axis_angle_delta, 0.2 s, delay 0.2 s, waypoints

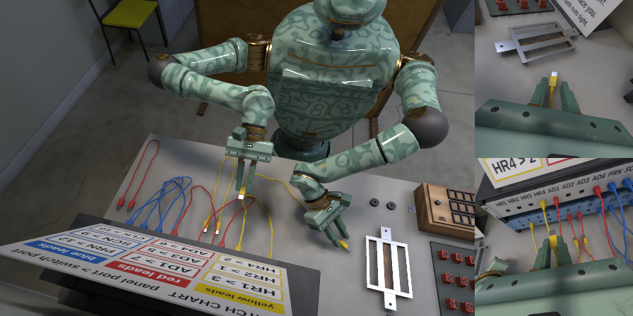R 570 -174 191, 76 0 -65, 0 -100 -1, 14. L 586 109 27, 45 62 -64, 81 -59 0, 27. Base. Camera 899 -102 805, -55 -14 -82, -23 97 -2

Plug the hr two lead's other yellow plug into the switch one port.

right position: 0.0 0.0 0.0; gripper: 0.0
left position: 0.7 0.9 -1.4; rotation: -0.06 -0.11 -0.99 0.9
base: 0.0 0.0 0.0
